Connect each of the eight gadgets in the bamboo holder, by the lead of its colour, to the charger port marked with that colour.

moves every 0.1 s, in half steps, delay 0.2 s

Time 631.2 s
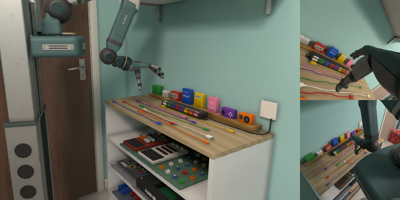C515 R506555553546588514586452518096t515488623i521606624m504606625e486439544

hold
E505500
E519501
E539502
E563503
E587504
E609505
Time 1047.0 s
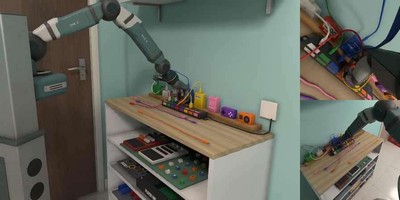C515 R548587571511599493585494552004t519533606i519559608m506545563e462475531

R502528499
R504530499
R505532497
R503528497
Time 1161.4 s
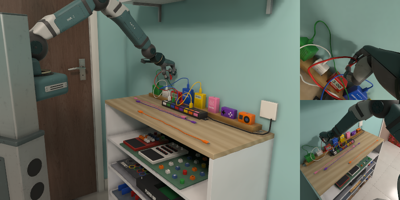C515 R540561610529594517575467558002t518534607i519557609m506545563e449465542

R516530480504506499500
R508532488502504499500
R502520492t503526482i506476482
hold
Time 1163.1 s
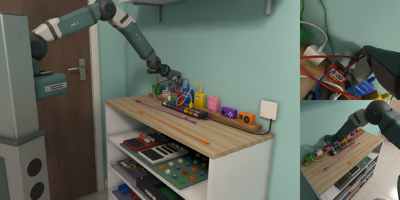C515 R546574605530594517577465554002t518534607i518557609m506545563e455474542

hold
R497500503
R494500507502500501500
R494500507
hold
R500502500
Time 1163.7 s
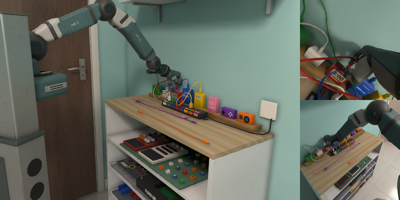C515 R545574606530594518577465553002t518534607i518557609m506545563e455474543

R500504500
R500506500
R500506500
R500504500
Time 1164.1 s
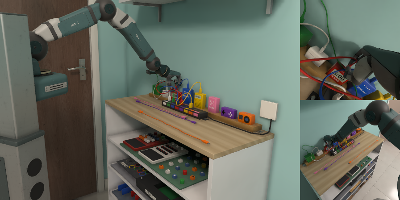C515 R545575606530594518577465553002t518534607i518557609m506545563e455475543

R500504500
hold
hold
hold
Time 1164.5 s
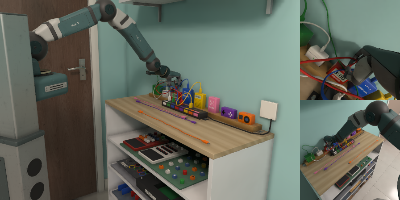C515 R545575606530594518577465553002t518534607i518557609m506545563e456475543

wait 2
R500502500497500503500
R500500500493500509500
R498502499493500510500
R497502497493500510500
R497502497493500509500
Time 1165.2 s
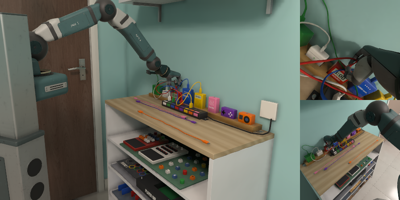C515 R545575606527595515578469554002t518534607i518557609m506545563e455475543

R498502499493500509500
R498504499493500509500
R499504498493500509500
R497504497493498509500
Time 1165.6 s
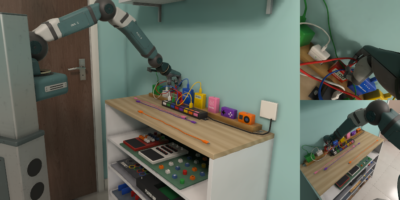C515 R544575606520597511580477556002t519534607i518557609m506545563e455475543

R497504497494498507500
R498504499496500505500
hold
hold
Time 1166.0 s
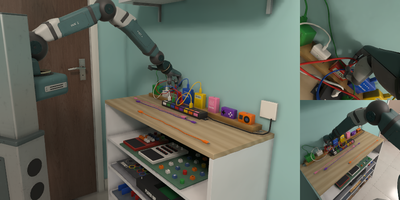C515 R543575605516599507580483557002t519534607i518557609m506545563e455475543

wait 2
Rt503528479i506474479
hold
R498506499
R498508499
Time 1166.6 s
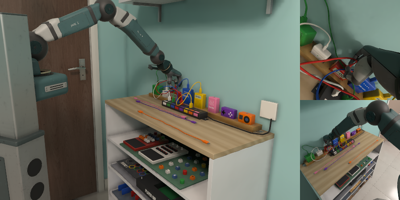C515 R543575605515599507581484557002t519534607i518557609m506545563e455475543

Ri506474478
R500510500
hold
R498512499
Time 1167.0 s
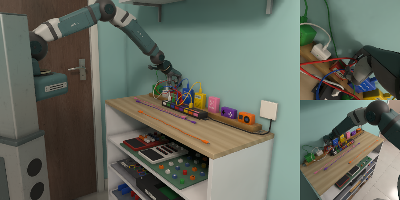C515 R543575605515599507581484557002t519534607i519557609m506545563e455475543

hold
R498514499
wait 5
R498514499
R498516499
R499518498
R499520498
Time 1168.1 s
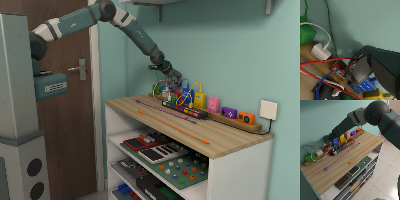C515 R543575605515599507581483557002t519534607i519557609m506545563e455475543

hold
R498518499
hold
hold
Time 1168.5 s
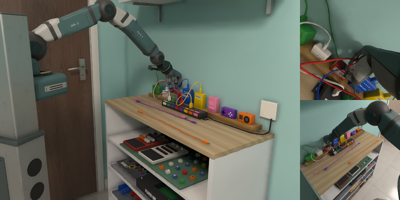C515 R543575605515599507581483557002t519534607i519557609m506545563e456475543

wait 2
R498520499
R498522499
R496524499
R497526497
